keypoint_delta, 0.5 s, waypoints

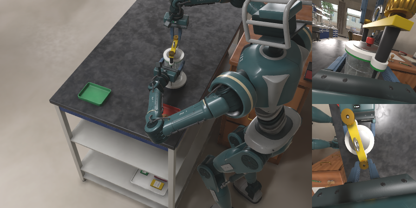R 68 1161 1425, 1 100 0, -96 1 28, 24. L 56 1267 1374, 42 -2 91, 91 0 -42, 89. Base. Camera 1415, -2 76 65, 100 3 0

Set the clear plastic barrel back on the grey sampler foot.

R501500500461500476539499524 L500500500492500505508501497 B500500500
